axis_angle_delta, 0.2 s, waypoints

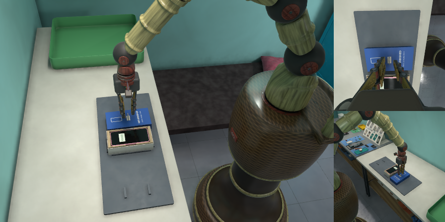R 617 -147 89, 0 0 -100, -100 0 0, 26. Camera 710 718 1003, -20 -66 -72, -97 22 6

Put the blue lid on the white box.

position: 0.0 0.0 -1.5; rotation: 0.04 0.15 -0.99 0.5
